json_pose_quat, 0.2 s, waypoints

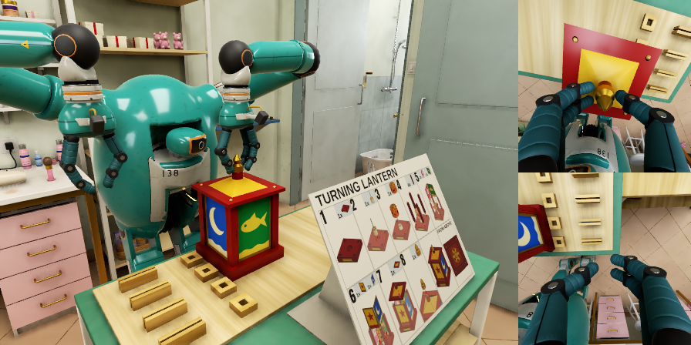R 370 -284 262, 0 0 -100, 2 -100 0, 16, tips 0 -17 145, 12 16 147, -12 16 147. L 409 7 249, -1 -1 -100, 16 -99 1, 29, tips 0 24 145, 12 -22 146, -12 -23 146. Base. Camera 1000 -416 459, -74 61 -30, 64 77 -1
{"right": {"position": [0.370, -0.284, 0.262], "rotation": [0.001, 1.000, 0.011, 0.002], "gripper": 0.016, "thumb": [0.000, -0.017, 0.145], "index": [0.012, 0.016, 0.147], "middle": [-0.012, 0.016, 0.147]}, "left": {"position": [0.409, 0.007, 0.249], "rotation": [0.004, 0.997, 0.082, -0.005], "gripper": 0.029, "thumb": [0.000, 0.024, 0.145], "index": [0.012, -0.022, 0.146], "middle": [-0.012, -0.023, 0.146]}, "base": [0.000, 0.000, 0.000]}

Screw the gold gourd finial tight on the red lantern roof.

{"right": {"gripper": 0.017}, "left": {"position": [0.410, 0.007, 0.249], "rotation": [0.001, 0.953, 0.304, -0.002], "thumb": [0.000, 0.023, 0.145]}, "base": [0.000, 0.000, -0.001]}
